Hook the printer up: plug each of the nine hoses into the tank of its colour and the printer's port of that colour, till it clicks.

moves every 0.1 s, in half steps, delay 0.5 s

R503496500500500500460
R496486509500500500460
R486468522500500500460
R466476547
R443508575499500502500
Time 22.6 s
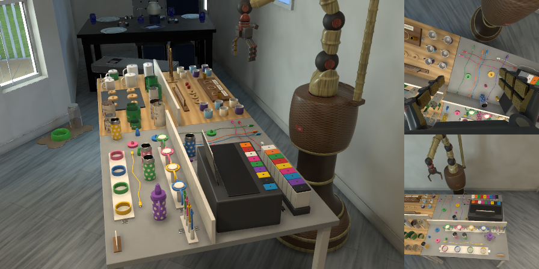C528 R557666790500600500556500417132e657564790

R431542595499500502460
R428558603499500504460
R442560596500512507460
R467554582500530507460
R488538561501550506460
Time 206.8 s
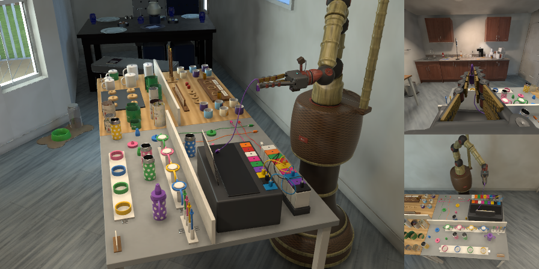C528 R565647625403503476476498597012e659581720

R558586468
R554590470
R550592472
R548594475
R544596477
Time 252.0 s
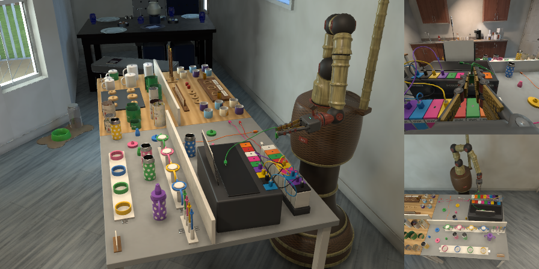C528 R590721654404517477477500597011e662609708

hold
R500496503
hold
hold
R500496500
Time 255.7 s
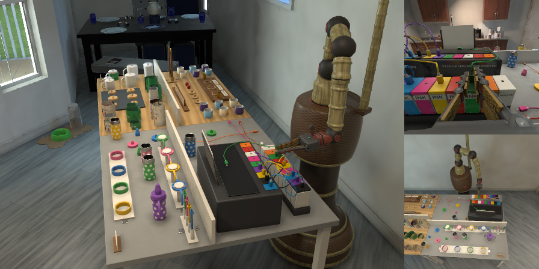C528 R591739654404515477477499597011e661627696

hold
hold
R500496503500500500513
hold
hold
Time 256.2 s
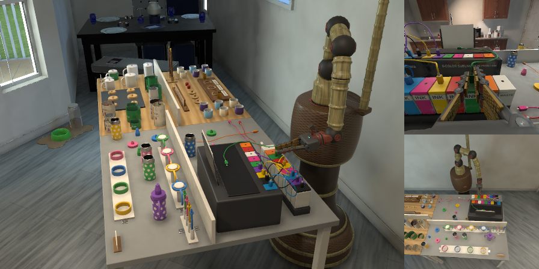C528 R591739654404516477477499597011e661626696

hold
hold
hold
hold
hold
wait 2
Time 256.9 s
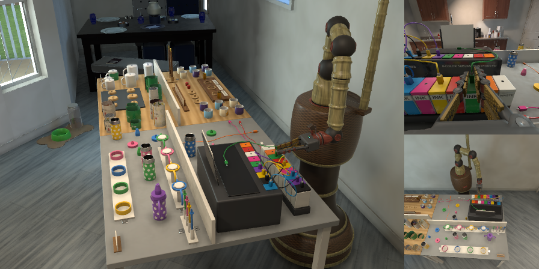C528 R591738654404516477477499597022e661626696

R501498506498500499500
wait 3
R516472505499500502504
R531444508500500500500
R534408507500504493500
R524388508503510485500
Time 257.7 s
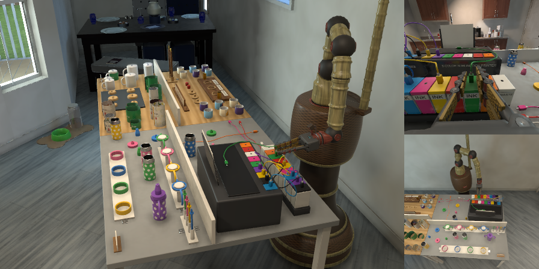C528 R591739655404516477477500597024e661626697

R510384503504520474500
R501396498505530466500
R493408493502540460500
R485418487501544458500
R471428482498544459500
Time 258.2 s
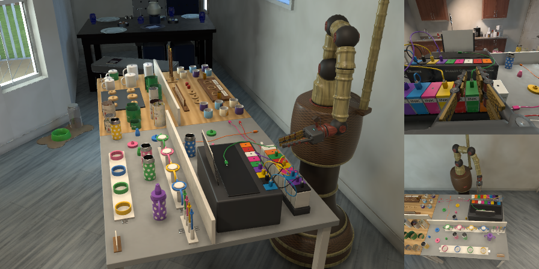C528 R597723656404521480479500598027e666610706

R456438478495544459500
R444452474489546460500
R435466470487546461500
R428482470484546461500
R424492469481548461500
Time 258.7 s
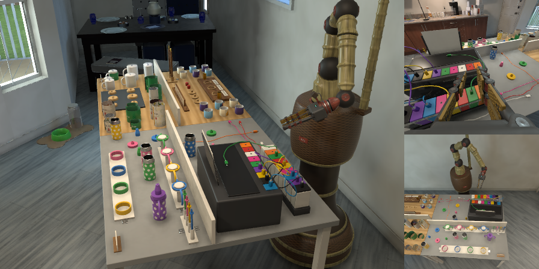C528 R594701653415552509511500599028e664588717

R422502471475550462500
R421508470471550464500
R420512474467550466500
R422514475464550469500
R423516476460552473500
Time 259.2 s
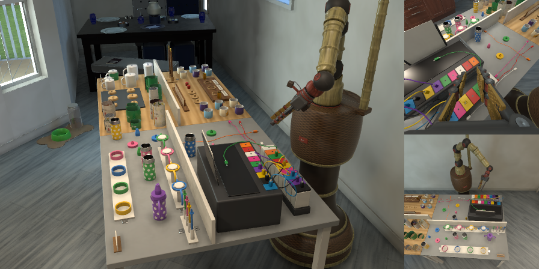C528 R577695645448580530550500587028e649587708

R423518476458552477500
R425520478455552480500
R422524475455550484500
R414534469457548488500
R405548463463542493500
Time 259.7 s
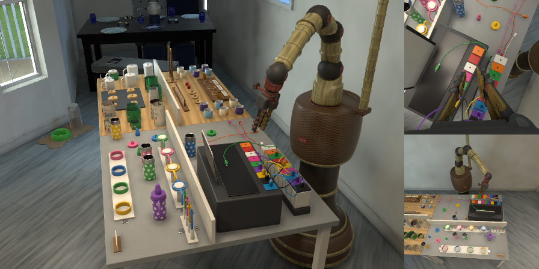C528 R557698636488597519583500556028e627595702

R413562464475528497500
R429572468
R460572481
R486566492
R503538502
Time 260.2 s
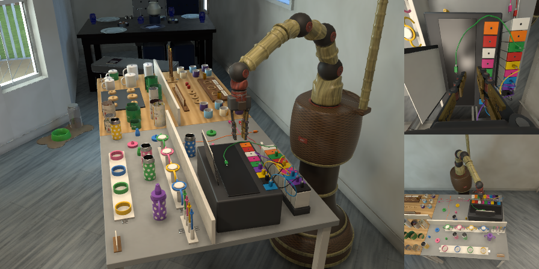C528 R535706628503599484599499516028e608606705

hold
hold
hold
hold
hold
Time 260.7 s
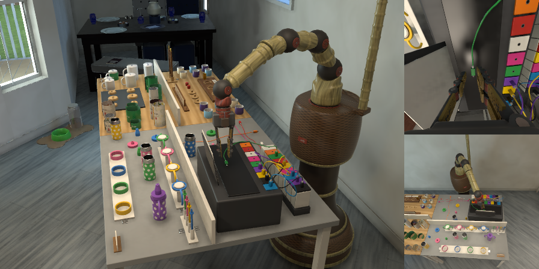C528 R524723623503598479599499511028e599619701

R502498501
hold
hold
hold
R501498506
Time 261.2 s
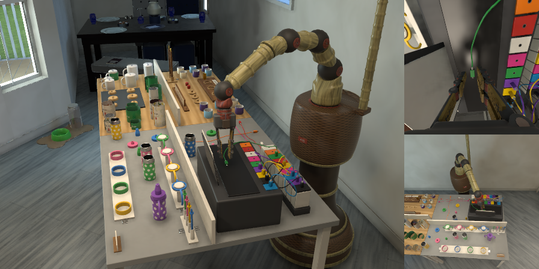C528 R524723623503598479599500511028e600619701

R503502510
R503504512
R503504510
R501506506
R500508503500498500500
R502508501
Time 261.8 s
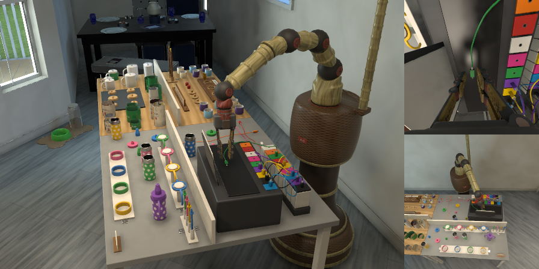C528 R524724623502598479599500511028e600619701

R502506501
R502506504
R502508504
R500506503
R500506503
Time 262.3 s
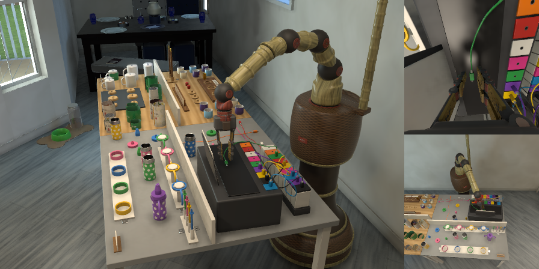C528 R525726624503598479599500512028e599620701

R500506503
R502508504
R502496504
hold
hold
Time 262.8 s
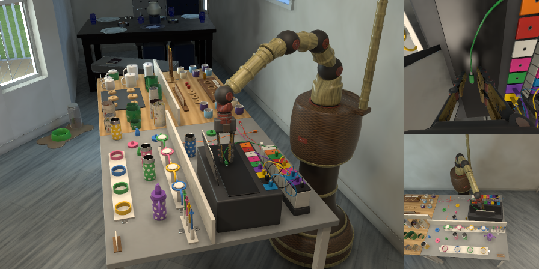C528 R525729624503598479599500512028e599621700

hold
hold
hold
R500496503500500500472
hold
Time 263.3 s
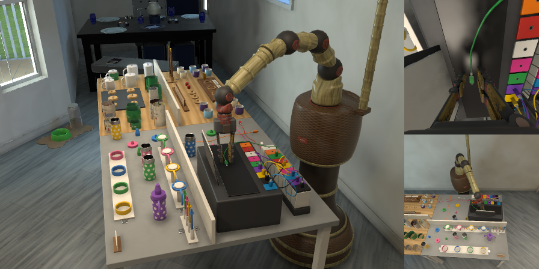C528 R525729624503598479599500512028e599621700

hold
hold
hold
hold
hold
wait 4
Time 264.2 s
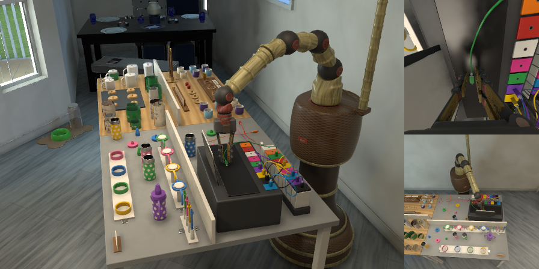C528 R525729624503598479599500512013e599621700

hold
hold
hold
R502498504
hold
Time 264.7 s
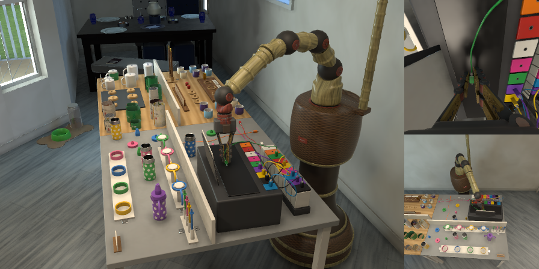C528 R525729624503598479599500512012e599621700

hold
hold
R500498503
R502492504
R508466503
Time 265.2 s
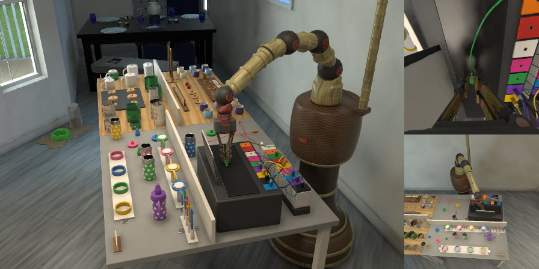C528 R525729624503598479599500512011e599621700

R519434501499504502500
R542412501499518502500
R563412501500536500500
R560426502501554498500
R547442500501564498500
R534456500501570498500
R530456500500572500500
R532454501500572500500
